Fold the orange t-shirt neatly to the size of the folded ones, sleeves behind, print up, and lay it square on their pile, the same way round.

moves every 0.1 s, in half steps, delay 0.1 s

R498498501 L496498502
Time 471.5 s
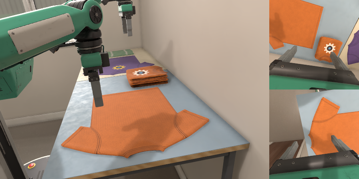C523 R471557372500600499477500597110e417515296 L491528483500600499478501598110e426488549

E510498
E535492
E564485
E585481
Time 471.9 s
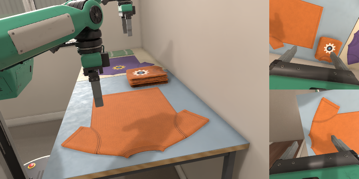C523 R471557371500600499477500597110e417515296 L491528483500600500478501598110e426488549

E585481
E563486
hold
hold
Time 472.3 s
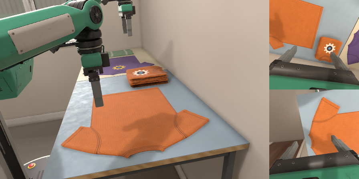C523 R471557371500600499477500597110e417515296 L491528483500600500478501598110e426488549

hold
hold
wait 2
R502498504500502500494 L500500502500502500494
R508498508500504500489 L502502502500504500489
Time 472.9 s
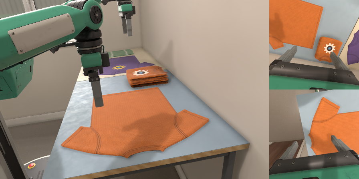C523 R471557371500600499477500597110e417515296 L491528483500600500478501598110e426488549

R518500513500506500500 L506508502500506500500
R528500517500510500494 L510510504500510500494
R539500521500514498500 L514514504500514500500
R547502525500516498494 L516518504500516500494
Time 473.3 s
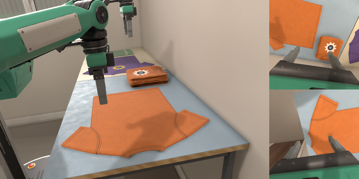C523 R475557374499600500482500598093e421515298 L492530483500600500483500599093e427489548

R553504530500520500500 L518522505500518500500
R557506532500522500495 L520524507500522498495
R563506536500524500500e555484546 L524528507498526498500
R567508538500526498494 L524530505498526500494
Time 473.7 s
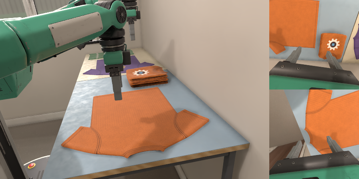C523 R488559380499600500498500600082e434512307 L497535484500600500499500600082e429494546

R571508538500530498500 L526534505500528500500
R573512538500532498495 L526536505500530500495
R575514538500532498500 L526540507500532500500e512520484
R575516538500532498494 L526542507500534498494e515522482
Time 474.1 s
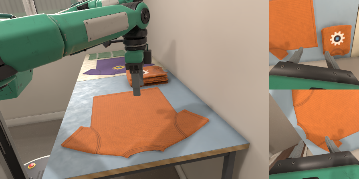C523 R504562388499600500520500598071e445511318 L504543485500600499521501598071e432499544

R573518538500534498500 L526542507500534498500
R571522536500536500494 L524546507500534500494
R569524536500536498500 L524548505500534500500
R565526534500536498495 L524548505500536498495
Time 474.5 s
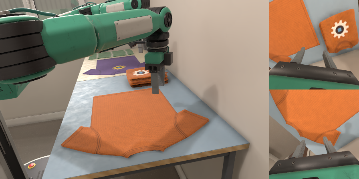C523 R518565395499600500541501591059e453511328 L509552486500600499542501591059e434504541

R561526532500536498500 L520548505500536498500
R557528530500536498494 L518550507500536498494
R553530528500536498500 L518552505500536500500
R549532525500536498494 L516552504500536500494e511526478
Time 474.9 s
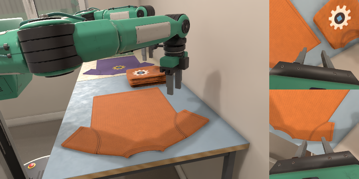C523 R532572402499600500564500577048e460514341 L514563487500600499564500576048e436511539

R545532523500534498500 L514550502500534500500e509528480
R539532519500534498495 L512548504500532498495e509530482
R534534517500532498500e518518555 L510550502500532498500
R530534515498532500495 L510548502500530500495
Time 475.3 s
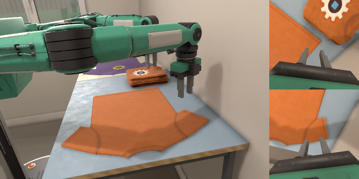C523 R543580408500600500584500555037e466519355 L518576488500600500584500555037e438518535

R528528515500530498500 L506544502500528500500
R522532511500528498500 L506542504500528498500
R518530509500524498500 L504540502500526498500
R516528508500522500500 L502536502500524500500
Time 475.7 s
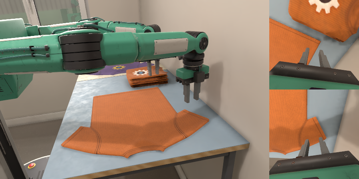C523 R549587410500600500593500538032e468521361 L520585488500600500593500538032e439523533

R512526506500520500500 L502534502500520500500
R508522506500518498500 L500530502500518500500
R504516502498516498500 L498522502500514500500
R502512502500512500500 L498516502500510500500
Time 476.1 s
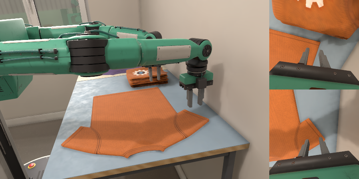C523 R552593411500600500597500523032e469525367 L522593488500600500597500523032e439527532

R502508504500508500500 L498512502500508498500
R500504502 L498508502500506498500
R498500502500502498500
L498498500
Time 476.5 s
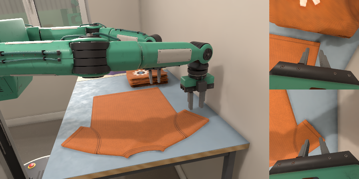C523 R553596412500600500599500517032e470527370 L522596488500600500599500516032e439529532

hold
hold
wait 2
R494496500 L496496502
R492494500 L494496504
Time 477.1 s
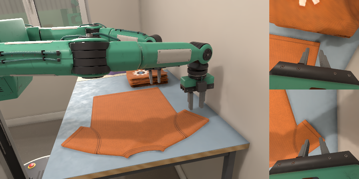C523 R553596412501600500599499516032e470527369 L522596488500600500599500516032e439529531

R494494502
hold
hold
hold
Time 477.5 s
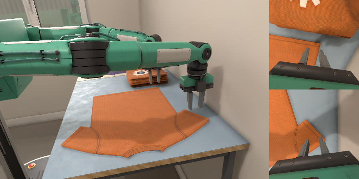C523 R553595412501600500599499516032e469526368 L521596488500600500599500516032e439529532

R496502500 L496502500
R496510500 L496508500
R496518500 L496518500e504510486
R498524500 L496524500e502512486
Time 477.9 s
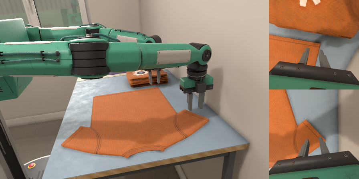C523 R553597412501600500599499516032e469527368 L521597488500600500599500516032e439530532

R498526500 L496526500e502516486
R496526502498500502500 L496524500
R496520502 L496518500
R496512502500500500500 L496512502
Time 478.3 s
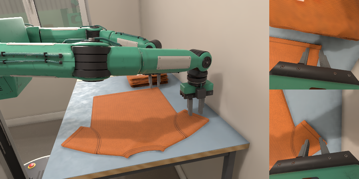C523 R553603412499600499599501516032e470530371 L521603488500600500599500516032e439532531

R496504500
L498500500
L498498500
hold
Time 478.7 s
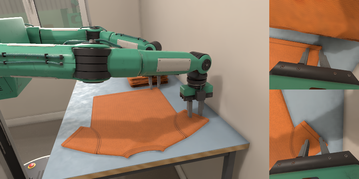C523 R553604412500600500599500516032e470531371 L521604488500600500599500516032e439533530

hold
R496500500 L496500502
R496502500 L496502502
R496504500 L498504500
R498504502 L498504500
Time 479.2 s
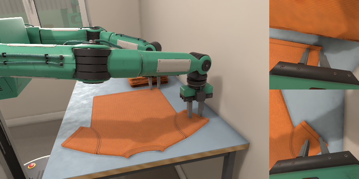C523 R553605412500600500599500516032e469531371 L521605488500600500599500516032e439533531

R498504502 L498506500
R496504502 L498506502
R496502500
hold
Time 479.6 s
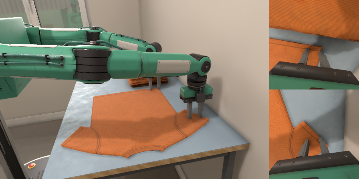C523 R552606412500600500599500516032e470532372 L521606488500600500599500516032e439534530

hold
L498506502500500500500
hold
hold
L496504502
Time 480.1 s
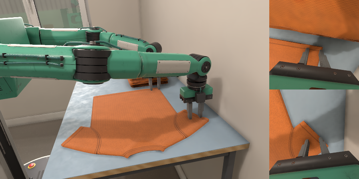C523 R553606412500600500599500516032e470532372 L521606488500600500599500516032e439534530

R498502500
R498504500
hold
hold
R496504500500500500496 L498506500500500500496
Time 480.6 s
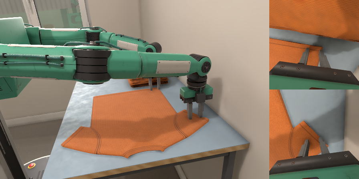C523 R553606412500600500599500516032e470532372 L521605488500600500599500516032e439534530

R494504500 L496506500
R492504500500500500493 L494504500500500500495
R492504500 L492504500
R492504500500500500496 L492506500500500500496
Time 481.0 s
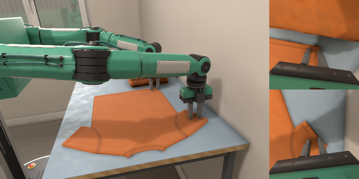C523 R552606412500600500599500516024e469532371 L521605488500600500599500516024e439534530

R490504500 L492504500
R490504500498500502496 L492504500500500500496
L492506502
R492504500500500502496 L492504502500500500496
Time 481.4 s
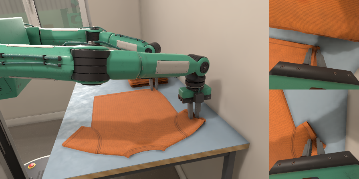C523 R551606412500600500599500516016e469532369 L520605488500600500599500517016e439534531

R490504500 L492504502
R490502500500500500497 L492506500500500500497
R492504500 L492504500
R492504500500500500495 L492504500500500500495
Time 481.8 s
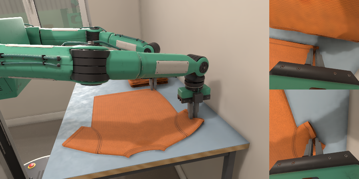C523 R550606412500600500599500516009e469531368 L519605488500600500599500517008e438534533

R492504500
L494506500
R494504500
hold
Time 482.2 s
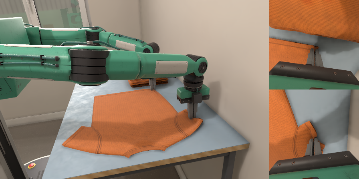C523 R550606412500600500599500516003e469531367 L518605487500600500599500517004e438534533

L496504500
hold
R496502500
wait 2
R494494500500500500500 L496500500500502498500
R490484500500500498500 L494498500500502496500
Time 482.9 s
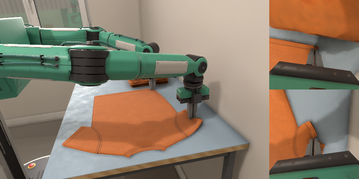C523 R549606412500600500599500516003e469531366 L518605487500600500599500517004e438534533

R488474500500500494500 L492494500500502494500
R488468498502500492500 L492490502500500494500
R486466498502500492500 L492486502500500492500
R484466500502500492500 L492486500502500490500
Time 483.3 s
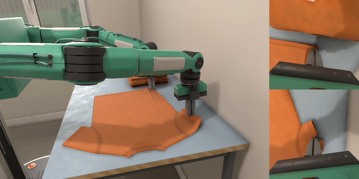C523 R547602411505600501599495516003e468528361 L517604487504600500599496516004e437533537

R480464499500500490500 L492486500502500490500
R478464499500500490500 L490486500500500490500
R476462499502500490500 L490484500500500490500
R474464497502500490500 L490486502502500490500
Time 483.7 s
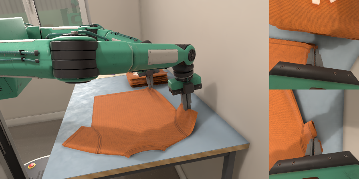C523 R544595411512599501598488516003e465523352 L516601487512599501598488516004e436530541

R470464495502500490500 L488486500502500490500
R468466495502500490500 L486486500502500488500
R464466497502500488500 L484486500502500488500
R462468497502498488500 L484486500500500488500
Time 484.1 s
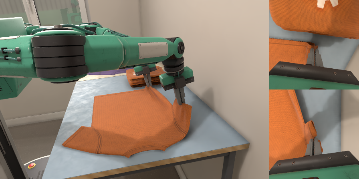C523 R538587409520598503597480515003e462519343 L513599487520598503597480515004e434528545

R458470495502498488500 L484488500500500488500
R456472495502500488500 L482488497502500488500
R454478495502500488500 L482490497502500486500
R454480495500500488500 L482492499502500486500e494488514
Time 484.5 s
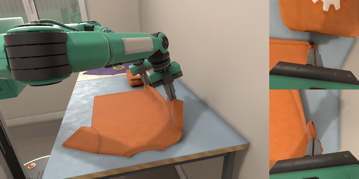C523 R529582408529596505594471515003e456516333 L510596486528596505595471515004e432526550

R452486495500500488500e477490467 L480494499502500486500
R452490495502500488500 L480492499502500488500
R450492495502500488500 L480494499500502488500
R450498493502500488500 L480496497500502486500
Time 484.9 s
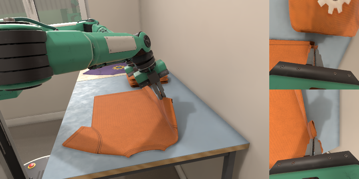C523 R520579407537593506591462515003e451514325 L507595486537593506591462515004e430523554

R452502493502500486500 L480498497502500486500
R452506495502500486500 L482500497502500488500
R454510495502500488500 L482502497502500488500
R456514495502500488500 L482504499502500488500
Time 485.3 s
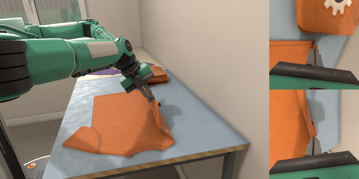C523 R509580405546588508587453514003e445515317 L503595485546588507587453514004e429523556

R458518495500500488500 L484504500502500486500
R460520495500500488500 L484504500500500486500
R464524495502500488500 L484506500500500488500
R466526497502500488500 L486506500502500490500
